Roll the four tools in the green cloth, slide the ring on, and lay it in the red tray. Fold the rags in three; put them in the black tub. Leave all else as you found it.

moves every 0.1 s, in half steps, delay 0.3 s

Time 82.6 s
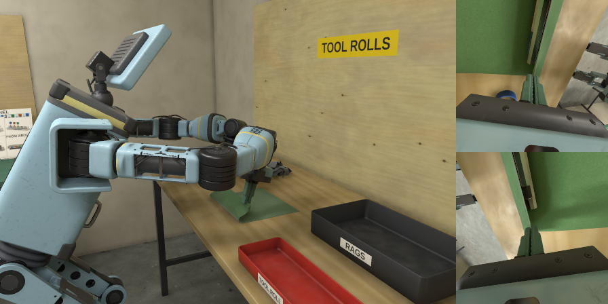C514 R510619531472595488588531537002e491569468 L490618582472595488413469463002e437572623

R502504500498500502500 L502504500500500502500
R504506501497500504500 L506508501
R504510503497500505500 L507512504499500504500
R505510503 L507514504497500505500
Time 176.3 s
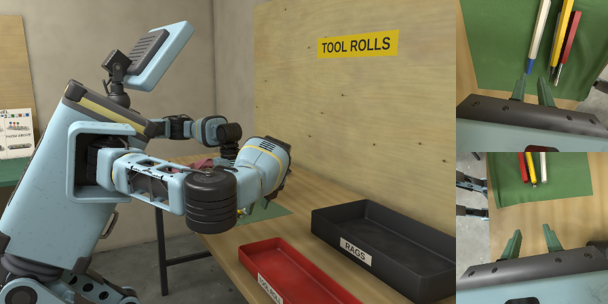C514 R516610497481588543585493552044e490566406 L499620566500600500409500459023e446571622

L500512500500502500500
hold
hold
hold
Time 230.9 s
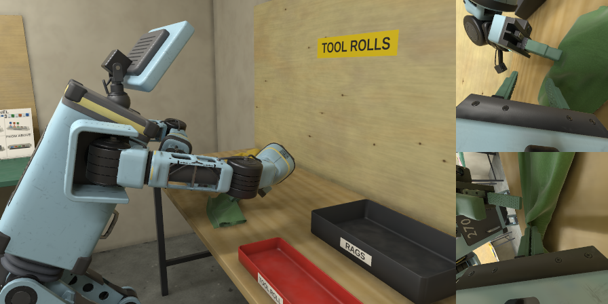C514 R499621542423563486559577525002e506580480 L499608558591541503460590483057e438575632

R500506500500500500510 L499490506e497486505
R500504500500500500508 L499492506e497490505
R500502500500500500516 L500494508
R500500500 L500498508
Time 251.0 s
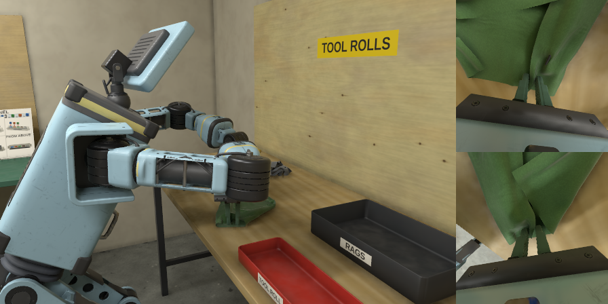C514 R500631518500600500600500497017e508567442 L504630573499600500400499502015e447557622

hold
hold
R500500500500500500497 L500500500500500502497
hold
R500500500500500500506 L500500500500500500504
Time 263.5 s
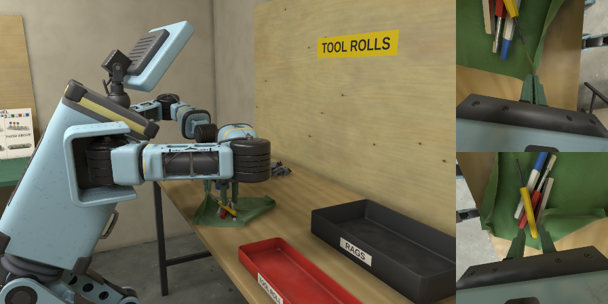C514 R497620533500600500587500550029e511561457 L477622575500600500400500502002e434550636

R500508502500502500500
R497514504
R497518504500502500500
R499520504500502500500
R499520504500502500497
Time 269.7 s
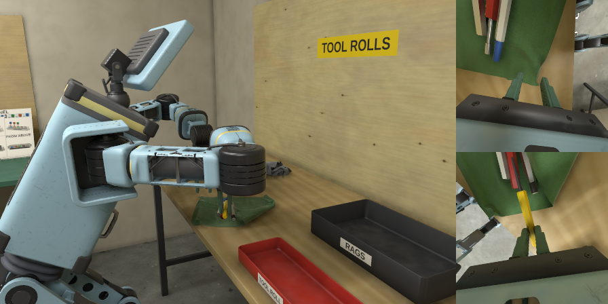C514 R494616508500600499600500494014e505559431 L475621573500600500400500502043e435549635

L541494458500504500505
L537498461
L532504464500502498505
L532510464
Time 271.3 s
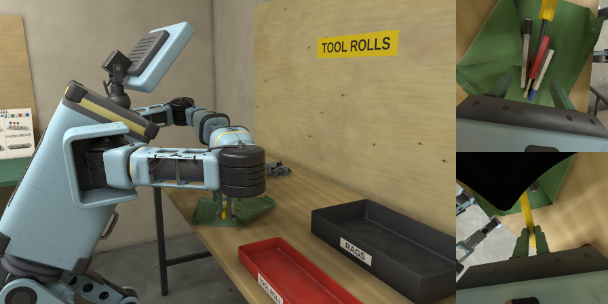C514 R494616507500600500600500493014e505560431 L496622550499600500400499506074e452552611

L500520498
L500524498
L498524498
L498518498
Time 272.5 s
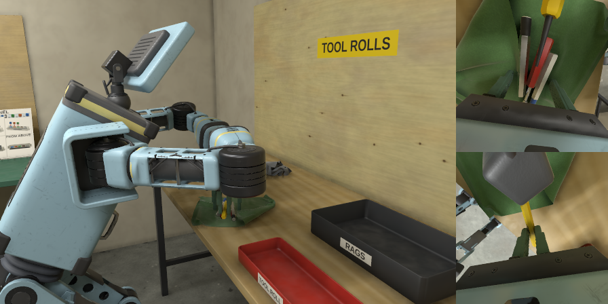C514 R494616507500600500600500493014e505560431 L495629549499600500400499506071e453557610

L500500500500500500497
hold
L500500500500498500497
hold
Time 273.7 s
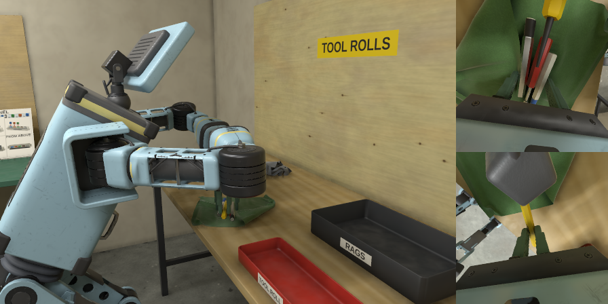C514 R494616507500600500600500493014e505560431 L495630549500600500400499505053e453557610

hold
hold
L500500500500500500505
hold
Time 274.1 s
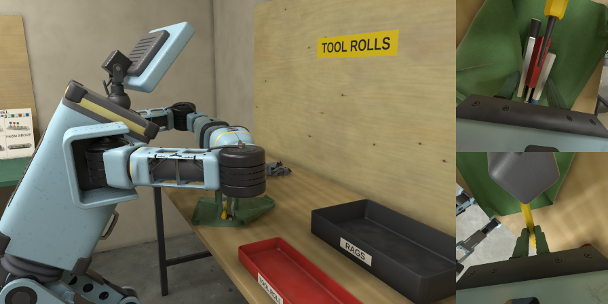C514 R494616507500600500600500493014e505560431 L496630549500600500400500505053e453557610

hold
hold
L500500500500500500504
hold
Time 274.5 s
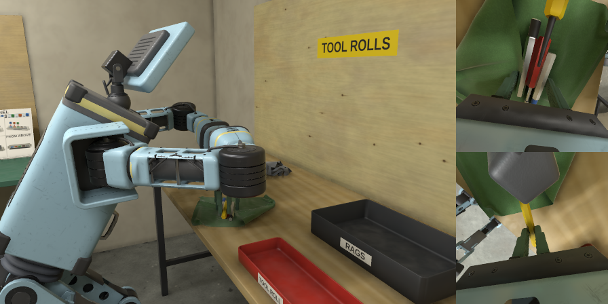C514 R494616507500600500600500493014e505560431 L496630549500600500400500505058e453557610

L500496500
L500490500
L500482500500500500497
L500474502
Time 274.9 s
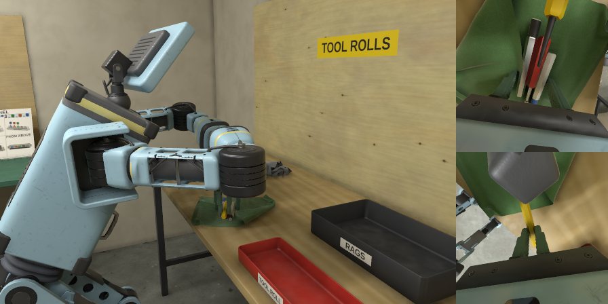C514 R494616507500600500600500493014e505560431 L496629549499600500400499505062e453557610

L499474504
L499478504e495480505
L500484510500500500495
L497490524
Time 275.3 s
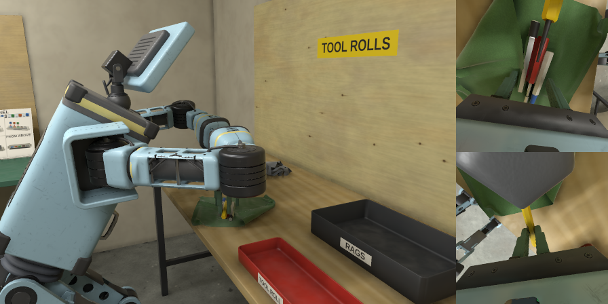C514 R494616507500600500600500493014e505560431 L496624550500600500400500505059e453554611

L494494540500502500495
L491496553
L490498557500502500495
L489498555500502500500
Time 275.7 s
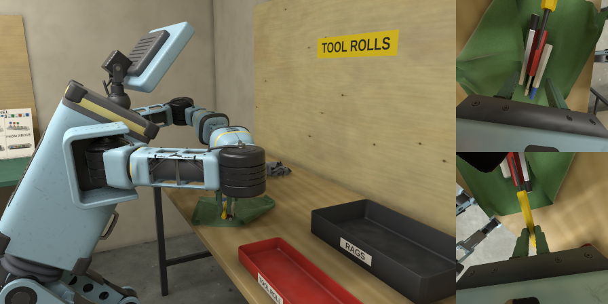C514 R494616507500600500600500493014e505560431 L495622556500600500400500506049e450552615

L491502543500502500495
L496504530e486498520
L499510522500500500495e492496511
L498512518e492500511
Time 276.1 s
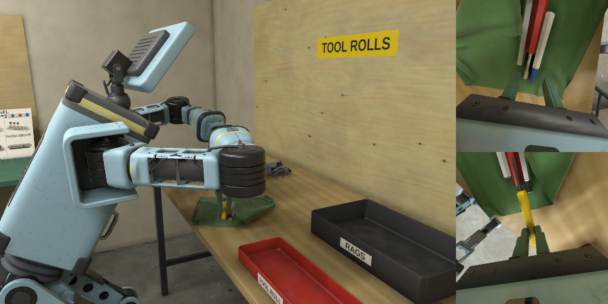C514 R494616507500600500600500493014e505560431 L493622566500600500400500507039e445552624

L497514514500500500495
L500510510
R500500500 L501508506500500500495
hold
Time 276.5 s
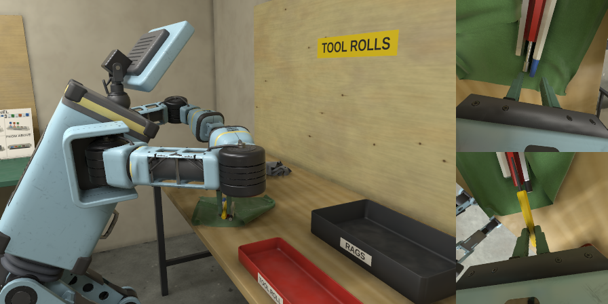C514 R494616507500600500600500493014e505560431 L492624570500600500400500507029e443552626

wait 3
L500502500
L500506500500500500497
L498510500
L500512500
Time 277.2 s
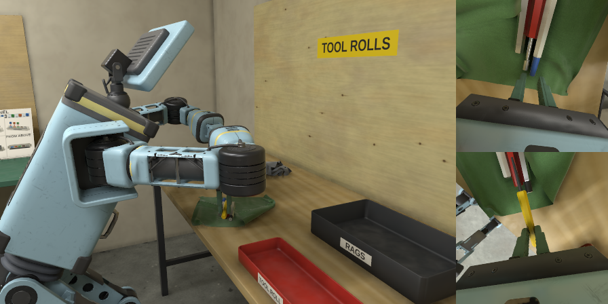C514 R494616507500600500600500493014e505560431 L493625571500600500400500507024e443553627

L500512500
L500512500
L500512502
L500510502
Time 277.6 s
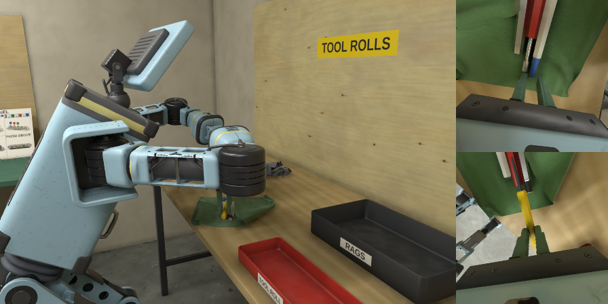C514 R494616507500600500600500493014e505560431 L492627571500600500400500507021e443554627

L500508502
L500506500
hold
hold
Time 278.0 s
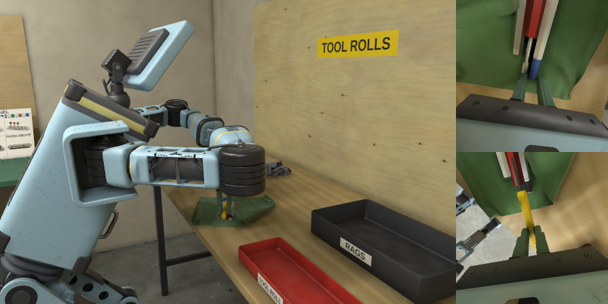C514 R494616507500600500600500493014e505560431 L492629571500600500400500507021e443556627

L500500500500500500493
hold
hold
hold
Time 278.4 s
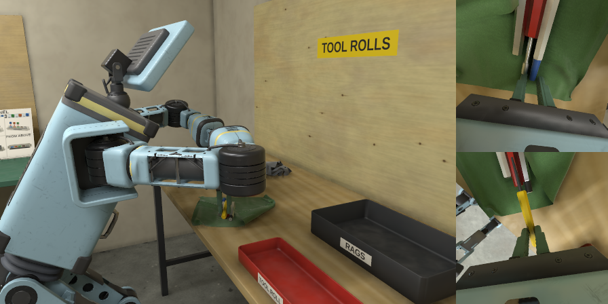C514 R494616507500600500600500493014e505560431 L492630571500600500400500507020e443556627

L500500500500500500495
hold
L500500500500500500496
hold
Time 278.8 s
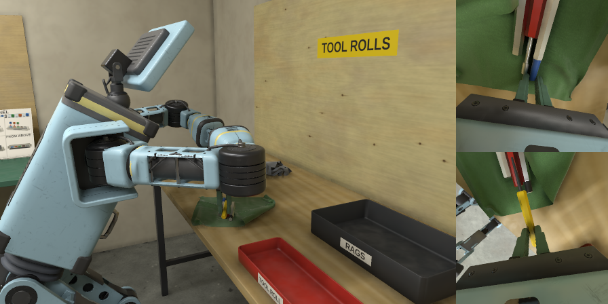C514 R494616507500600500600500493014e505560431 L492630571500600500400500507011e443556627

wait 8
L498498500
L498496500
L498494500
L498492500
L498488502
L498486502
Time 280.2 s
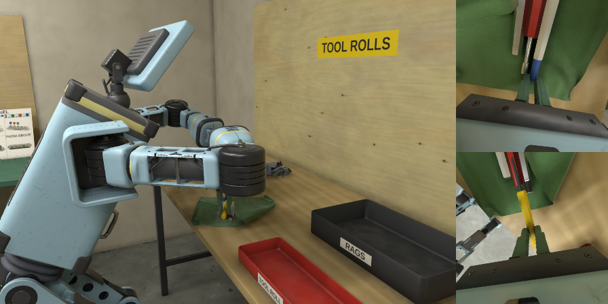C514 R494616507500600500600500493014e505560431 L492629571500600500400500507011e443555627

L498484500
L498484500
L500486500
L500490500
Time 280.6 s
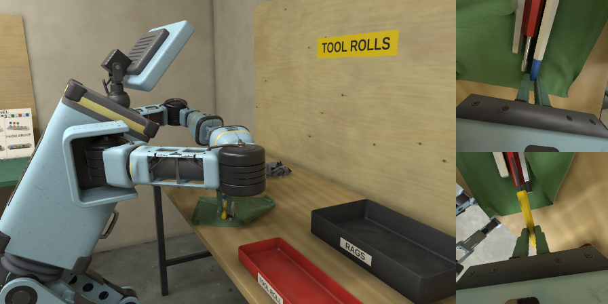C514 R494616507500600500600500493014e505560431 L492626571500600500400500507011e443554627

L500494500
hold
hold
hold
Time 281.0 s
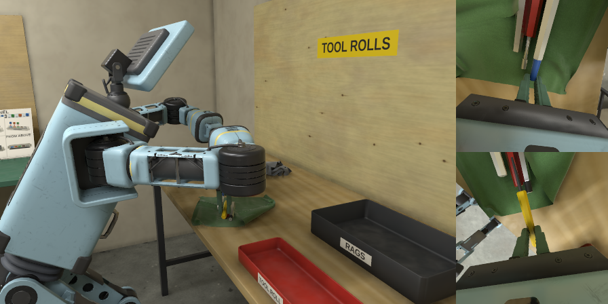C514 R494616507500600500600500493014e505560431 L491624571500600500400500507011e442553628

L500496502
R500500502 L500490502
R499502506 L497484504
R500502508 L496482507
R500502508 L496484509
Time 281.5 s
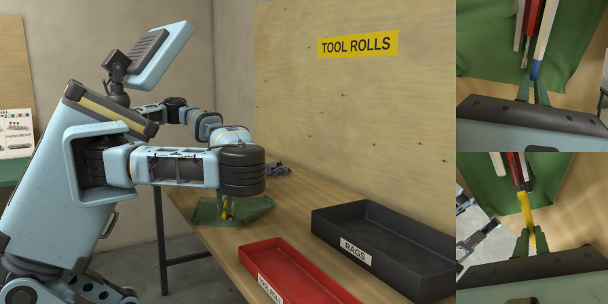C514 R494616507500600500600500493014e505560431 L491623571500600500400500507011e442552628

R500502510 L498486510
R498504518 L498490512
R498504528 L499494516e492492509
R499506543 L499496524e490492510
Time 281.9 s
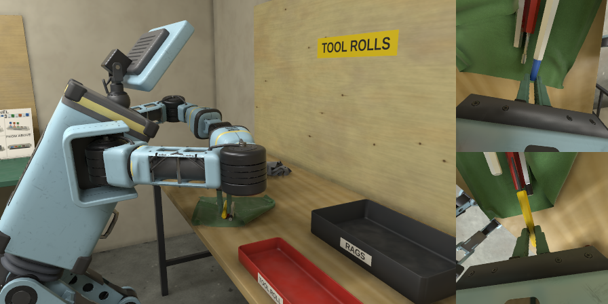C514 R494617509500600500600500493014e506560433 L491619573500600500400500507011e440551630

R499508553 L502496531
R500510557 L503496533
R500510557e510500559 L503498535
R502512551e507500555 L505498536
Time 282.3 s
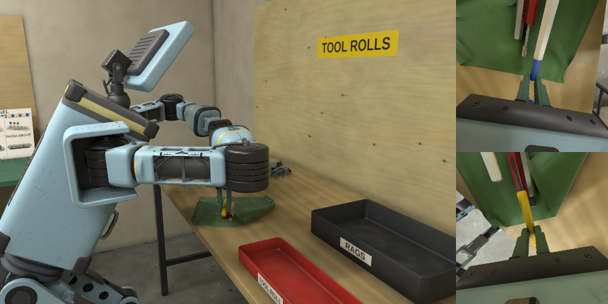C514 R494618518500600499600500493014e509561442 L491618578500600500400500507011e438550632

R501512545e505504546 L505498534
R501514535502500500500 L506498532
R499516524 L503498527
R500516518 L502498519
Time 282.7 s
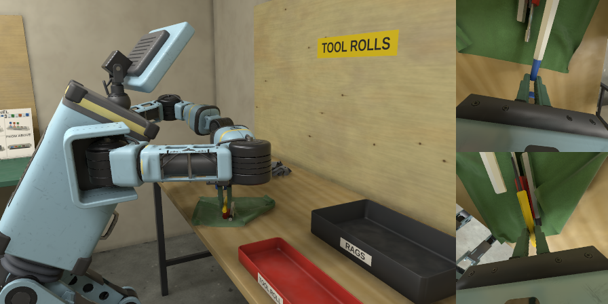C514 R494621530500600499600500493014e511561454 L492618586500600500400500507011e435550636

R501514513 L501500513
R499508506
R500502502
hold
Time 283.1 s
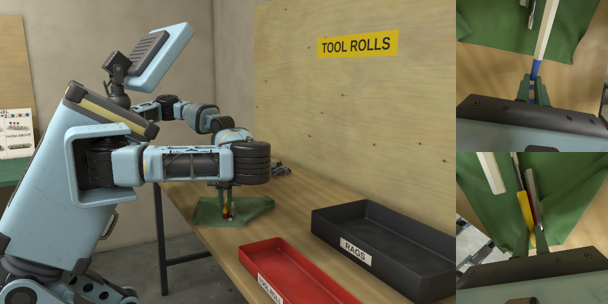C514 R494624533500600500600500493014e511564458 L492617590500600500400500507011e433551637

hold
R500500500
R498502500
R498504500
R498506500
hold
R498504500
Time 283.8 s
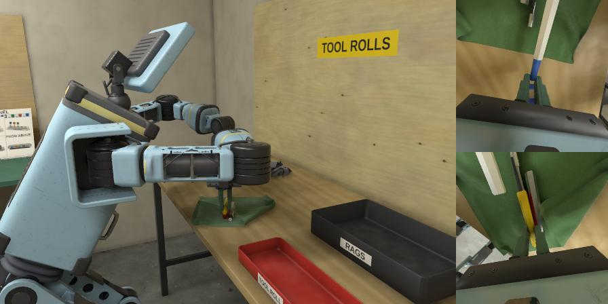C514 R494625534500600500600500493014e511564459 L492618590500600500400500507011e433551637

hold
R500504500
hold
R500502500
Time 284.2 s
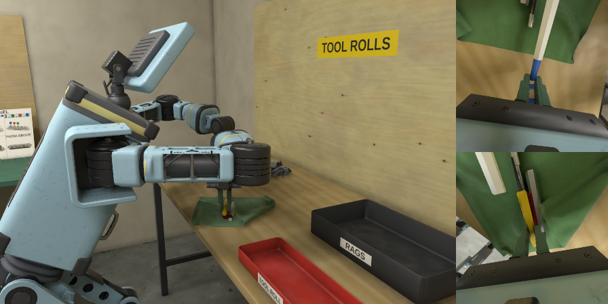C514 R493626534500600500600500493014e511564459 L492618590500600500400500507011e433551637

R500500500
hold
hold
hold
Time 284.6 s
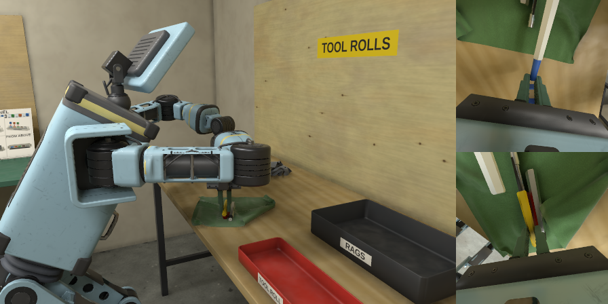C514 R494626534500600500600500493014e511565459 L492618590500600500400500507011e433551637

hold
hold
R500500500500500500510
hold
R500500500500500500504
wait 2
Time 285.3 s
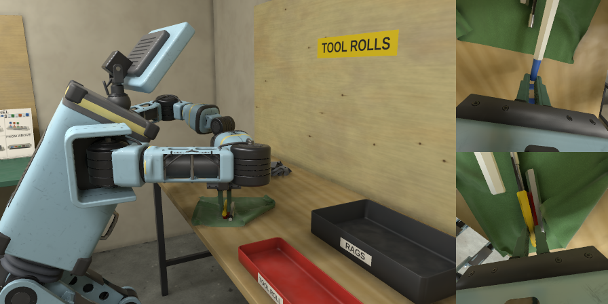C514 R494626534500600500600500493024e511565459 L492618590500600500400500507011e433551637

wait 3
R500502500500500500503
R500500500
R500498500
R500492500
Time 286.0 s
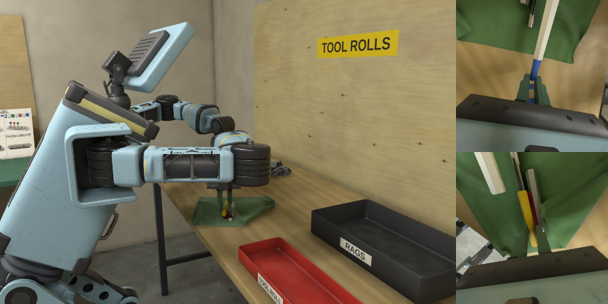C514 R494626534500600500600500493018e511565459 L492618590500600500400500507011e433551637

R500488500
R500482500
R500478500500500500503
R500478500
